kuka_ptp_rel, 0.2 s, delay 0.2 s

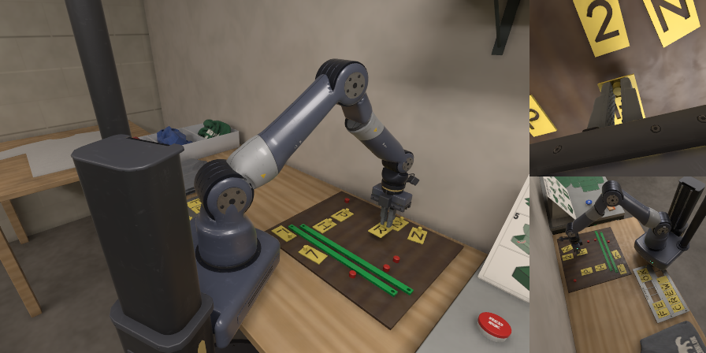R joints 39 60 71 -1 49 -14, 476 -347 51, 1 -2 -100, -42 -91 2, 11. Torso joints 549. Base. Camera -420 -342 625, 80 40 -45, 44 -90 -1

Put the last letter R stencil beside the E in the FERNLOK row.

PTP_REL {A1 -3.80, A2 -4.23, A3 7.82, A4 -0.17, A5 -3.53, A6 3.98}
GRIP(6.9)
